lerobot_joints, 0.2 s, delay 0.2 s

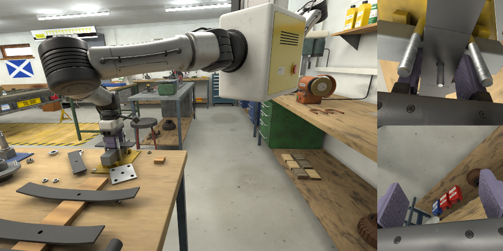R joints 20 125 -22 139 114 -68 31, 275 -415 336, 0 0 -100, 0 -100 0, 94. L joints 74 79 -99 114 77 -69 -103, 397 433 90, 1 0 -100, -63 78 -1, 45. Torso joints 441. Base. Camera -347 710 383, 70 -65 -30, -69 -72 -4
{"right_j1.pos": 19.9, "right_j2.pos": 124.9, "right_j3.pos": -21.5, "right_j4.pos": 138.5, "right_j5.pos": 114.4, "right_j6.pos": -67.6, "right_j7.pos": 30.9, "right_grip.pos": 100, "left_j1.pos": 74.5, "left_j2.pos": 78.6, "left_j3.pos": -99.3, "left_j4.pos": 113.8, "left_j5.pos": 76.6, "left_j6.pos": -68.6, "left_j7.pos": -102.9, "left_grip.pos": 48, "t1.pos": 440.8, "forward.pos": 0.0, "left.pos": 0.0, "turn_left.pos": 0.0}

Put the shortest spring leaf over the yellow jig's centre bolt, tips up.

{"right_j1.pos": 19.9, "right_j2.pos": 124.9, "right_j3.pos": -21.5, "right_j4.pos": 138.5, "right_j5.pos": 114.4, "right_j6.pos": -67.6, "right_j7.pos": 30.9, "right_grip.pos": 100, "left_j1.pos": 74.5, "left_j2.pos": 78.6, "left_j3.pos": -99.3, "left_j4.pos": 113.9, "left_j5.pos": 76.5, "left_j6.pos": -68.5, "left_j7.pos": -103.0, "left_grip.pos": 59, "t1.pos": 440.7, "forward.pos": 0.0, "left.pos": 0.0, "turn_left.pos": 0.0}
